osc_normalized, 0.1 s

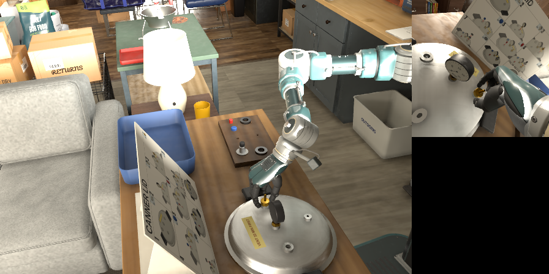R 611 -33 64, 0 0 -100, 100 -1 0, 17, tips 12 24 124, 18 67 126, 6 45 70, -10 42 62, -21 41 56. Base. Camera 989 661 829, -25 -79 -57, -94 34 -6

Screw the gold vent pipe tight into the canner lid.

[0.000, 0.000, 0.000, 0.000, 0.000, 0.000, 0.83, -0.021, 0.017, 0.000, 0.022, -0.024, 0.001, 0.000, 0.000, 0.000, 0.000, 0.000, 0.000, 0.000, 0.000, 0.000, 0.000, 0.000, 0.000]
